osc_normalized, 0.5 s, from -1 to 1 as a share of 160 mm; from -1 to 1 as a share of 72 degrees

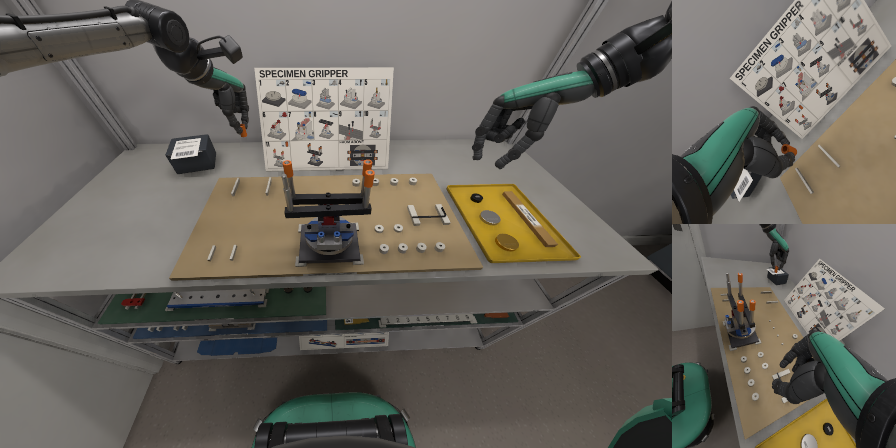R 476 -289 248, -24 24 -94, 71 71 0, 11, tips 15 29 124, 15 65 126, 7 44 74, -10 40 66, -21 40 59. L 702 196 205, 0 0 -100, -96 27 0, 3, tips 15 -33 124, 16 -58 125, 6 -45 63, -10 -42 56, -22 -42 51. Base. Head -3 40. Camera 147 -4 455, 67 -4 -75, -5 -100 1

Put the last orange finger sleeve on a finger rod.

[0.000, 0.000, 0.000, 0.000, 0.000, 0.000, 0.77, 0.000, 0.000, 0.000, 0.000, 0.000, 0.000, 0.000, 0.000, 0.000, 0.000, 0.000, 0.000, 0.000, 0.000, 0.000, -0.580, -0.319, 0.187, -0.005, 0.001, -0.083, 1.00, 0.000, 0.000, 0.000, 0.000, 0.000, 0.000, 0.000, 0.000, 0.000, 0.000, 0.000, 0.000, 0.000, 0.000, 0.000, 0.000, 0.000, 0.000, 0.000, 0.000]
